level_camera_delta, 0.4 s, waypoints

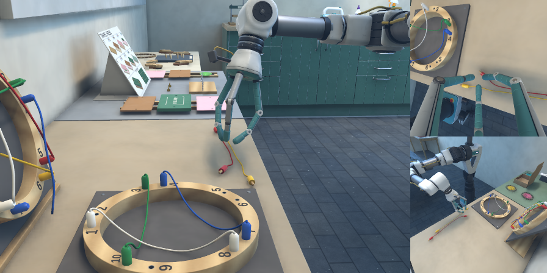R 53 301 875, -24 91 -34, 28 40 87, 22, tips 0 -18 199, 15 9 199, -15 9 199. Base. Camera 1145, 0 32 95, 100 0 0

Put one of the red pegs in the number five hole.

R493539514492509489501t500501500i500500500m500500500 B500500500
